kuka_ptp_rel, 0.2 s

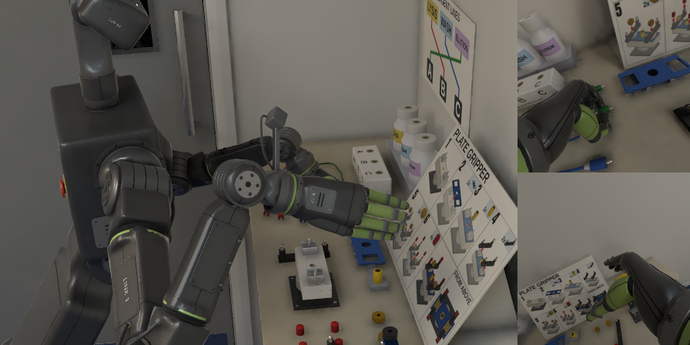R joints -21 61 68 139 -109 79 -89, 370 -392 345, 67 51 -54, 63 -77 5, 96, tips 15 -12 123, 21 106 124, 4 106 125, -13 107 122, -28 104 102. L joints 25 23 -28 103 33 -72 33, 507 96 -4, -7 -34 -94, -99 13 3, 3, tips 18 -33 106, 19 -59 107, 6 -44 75, -10 -40 66, -21 -39 60. Torso joints 443. Base. Camera -58 -1398 967, 22 86 -46, 96 -28 -6

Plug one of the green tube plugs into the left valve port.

L: GRIP(0.0)
L: SET_thumb({thumb_x 0.6, thumb_y -5.5, thumb_z -3.9})
L: SET_index({index_x 0.4, index_y 4.1, index_z -3.7})
L: SET_middle({middle_x 0.1, middle_y 0.5, middle_z -2.9})
L: SET_ring({ring_x 0.1, ring_y 0.1, ring_z -2.6})
L: SET_little({little_x 0.5, little_y -0.1, little_z -2.1})
